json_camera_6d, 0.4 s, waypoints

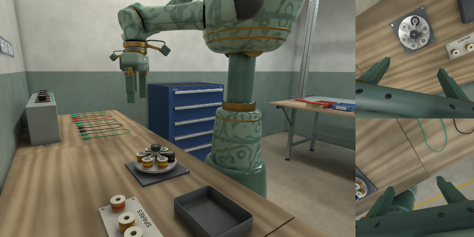R -198 -139 933, 0 97 23, -24 -23 94, 89. L -120 -66 616, -1 97 23, -12 23 -97, 100. Base. Camera 320, 1 -97 -23
{"right": {"position": [-0.198, -0.139, 0.933], "rotation": [-0.971, 0.051, -0.232, -0.237, -0.225, 0.945], "gripper": 0.089}, "left": {"position": [-0.120, -0.066, 0.616], "rotation": [0.992, 0.034, -0.118, -0.123, 0.227, -0.966], "gripper": 0.100}, "base": [0.000, 0.000, 0.000]}

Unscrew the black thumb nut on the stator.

{"right": {"position": [-0.198, -0.158, 0.847], "rotation": [-0.984, 0.034, -0.176, -0.180, -0.228, 0.957], "gripper": 0.056}, "left": {"position": [-0.107, -0.079, 0.615], "rotation": [0.531, 0.200, -0.824, -0.847, 0.115, -0.518], "gripper": 0.089}, "base": [0.000, 0.000, 0.000]}
